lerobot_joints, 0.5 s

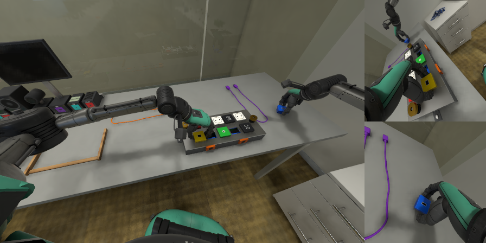R joints 83 47 -82 59 63 -49 33, 697 -377 831, -1 -1 -100, 98 -20 -1, 55, tips 15 11 125, 24 81 126, 7 82 126, -10 40 66, -21 39 60. L joints 71 47 -74 119 67 -57 3, 435 20 860, 4 0 -100, -41 91 -2, 46, tips 15 -17 124, 24 -77 126, 7 -78 126, -10 -44 56, -22 -42 51. Torso joints 217. Base. Head 12 40. Camera 150 17 1264, 64 16 -75, 20 -98 -3
{"right_j1.pos": 83.5, "right_j2.pos": 46.5, "right_j3.pos": -82.0, "right_j4.pos": 59.5, "right_j5.pos": 63.2, "right_j6.pos": -49.3, "right_j7.pos": 32.5, "right_grip.pos": 57, "right_thumb_x.pos": 14.7, "right_thumb_y.pos": 11.4, "right_thumb_z.pos": 124.6, "right_index_x.pos": 23.6, "right_index_y.pos": 81.2, "right_index_z.pos": 125.5, "right_middle_x.pos": 6.7, "right_middle_y.pos": 81.8, "right_middle_z.pos": 125.9, "right_ring_x.pos": -9.7, "right_ring_y.pos": 40.1, "right_ring_z.pos": 66.3, "right_little_x.pos": -21.2, "right_little_y.pos": 38.8, "right_little_z.pos": 59.9, "left_j1.pos": 70.6, "left_j2.pos": 47.3, "left_j3.pos": -73.5, "left_j4.pos": 119.5, "left_j5.pos": 66.8, "left_j6.pos": -57.0, "left_j7.pos": 3.2, "left_grip.pos": 48, "left_thumb_x.pos": 15.3, "left_thumb_y.pos": -16.6, "left_thumb_z.pos": 124.5, "left_index_x.pos": 23.7, "left_index_y.pos": -77.1, "left_index_z.pos": 125.5, "left_middle_x.pos": 6.5, "left_middle_y.pos": -77.6, "left_middle_z.pos": 125.9, "left_ring_x.pos": -10.1, "left_ring_y.pos": -43.5, "left_ring_z.pos": 55.7, "left_little_x.pos": -22.0, "left_little_y.pos": -41.8, "left_little_z.pos": 50.8, "t1.pos": 217.2, "forward.pos": 0.0, "left.pos": 0.0, "turn_left.pos": 0.0, "pan.pos": 11.9, "tilt.pos": 40.0}

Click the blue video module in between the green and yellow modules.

{"right_j1.pos": 83.3, "right_j2.pos": 46.4, "right_j3.pos": -82.0, "right_j4.pos": 59.4, "right_j5.pos": 63.0, "right_j6.pos": -49.0, "right_j7.pos": 32.6, "right_grip.pos": 24, "right_thumb_x.pos": 21.7, "right_thumb_y.pos": 72.9, "right_thumb_z.pos": 96.7, "right_index_x.pos": 20.6, "right_index_y.pos": 46.3, "right_index_z.pos": 115.6, "right_middle_x.pos": 5.6, "right_middle_y.pos": 47.2, "right_middle_z.pos": 113.0, "right_ring_x.pos": -9.7, "right_ring_y.pos": 40.1, "right_ring_z.pos": 63.3, "right_little_x.pos": -20.2, "right_little_y.pos": 38.8, "right_little_z.pos": 56.7, "left_j1.pos": 71.6, "left_j2.pos": 50.3, "left_j3.pos": -71.1, "left_j4.pos": 121.4, "left_j5.pos": 72.6, "left_j6.pos": -59.0, "left_j7.pos": 1.8, "left_grip.pos": 52, "left_thumb_x.pos": 15.2, "left_thumb_y.pos": -14.8, "left_thumb_z.pos": 124.5, "left_index_x.pos": 23.7, "left_index_y.pos": -78.8, "left_index_z.pos": 125.5, "left_middle_x.pos": 6.5, "left_middle_y.pos": -79.2, "left_middle_z.pos": 125.9, "left_ring_x.pos": -10.1, "left_ring_y.pos": -42.2, "left_ring_z.pos": 60.2, "left_little_x.pos": -22.1, "left_little_y.pos": -40.6, "left_little_z.pos": 55.0, "t1.pos": 217.2, "forward.pos": 0.0, "left.pos": 0.1, "turn_left.pos": 0.0, "pan.pos": 11.9, "tilt.pos": 40.0}
